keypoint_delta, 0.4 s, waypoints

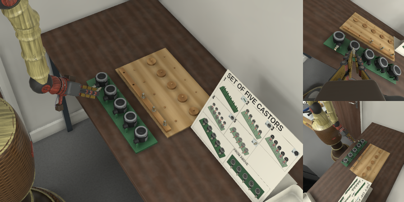R -243 1396 1201, 57 70 42, 79 -35 -50, 9. Base. Camera 1491, 0 77 64, 100 1 0

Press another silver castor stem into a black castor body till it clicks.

R475551489518492492494511487
